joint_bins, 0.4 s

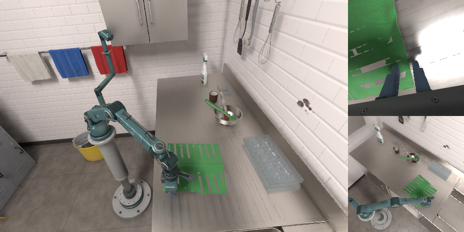R joints 44 56 59 -2 65 -34, 449 -421 913, 0 2 -100, -14 -99 -2, 25. Camera 478 -807 1647, 1 78 -62, 100 -6 -7

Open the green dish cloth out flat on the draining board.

128 128 128 128 128 128 37
